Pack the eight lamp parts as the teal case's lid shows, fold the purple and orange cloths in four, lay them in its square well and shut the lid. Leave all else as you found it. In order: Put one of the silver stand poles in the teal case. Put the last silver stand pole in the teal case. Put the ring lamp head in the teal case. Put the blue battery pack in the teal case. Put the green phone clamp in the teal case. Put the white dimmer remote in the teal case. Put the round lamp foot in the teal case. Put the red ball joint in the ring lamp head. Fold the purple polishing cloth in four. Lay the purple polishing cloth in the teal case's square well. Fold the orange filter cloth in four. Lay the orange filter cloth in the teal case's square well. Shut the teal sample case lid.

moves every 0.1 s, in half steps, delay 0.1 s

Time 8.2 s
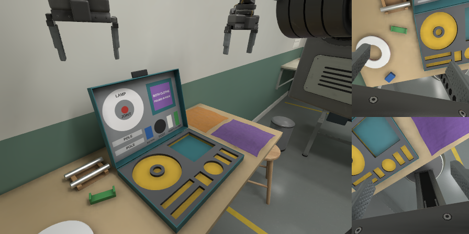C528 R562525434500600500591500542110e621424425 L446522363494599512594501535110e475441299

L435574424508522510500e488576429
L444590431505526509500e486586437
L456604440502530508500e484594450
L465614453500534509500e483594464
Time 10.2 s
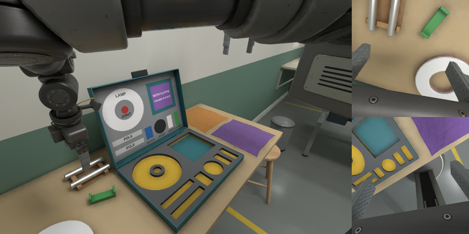C528 R562525434500600500591500542110e621424425 L427590354488599512571517432110e461497296

hold
L499514514501500502489
L495532532501500502466
L490558556
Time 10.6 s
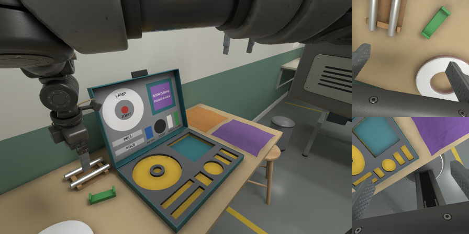C528 R562525434500600500591500542110e621424425 L427591355487598512571518432110e461498296

L484574570500500500460
L482586576500500500460
L483590573500500500470e499558594
L487580555e503550580
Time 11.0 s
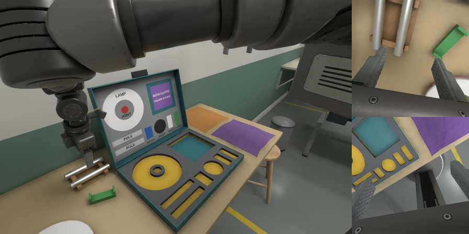C528 R562525434500600500591500542110e621424425 L424605368488599512571517432059e459507310

L489570538e509542561
L492564518
L491560509
L494550506
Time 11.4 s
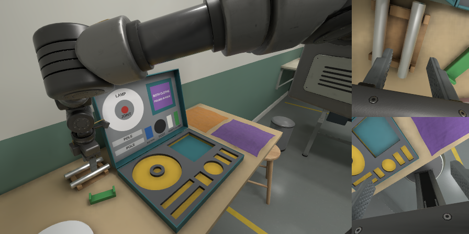C528 R562525434500600500591500542110e621424425 L422619375488598512571517432050e460516323

L496538505
L497522504
hold
hold
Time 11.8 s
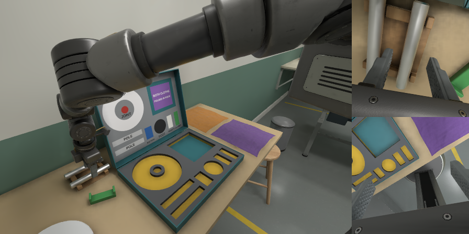C528 R562525434500600500591500542110e621424425 L421626376488598512571517432050e462521328

hold
hold
L500502500
L498508501500500500497
L499516503
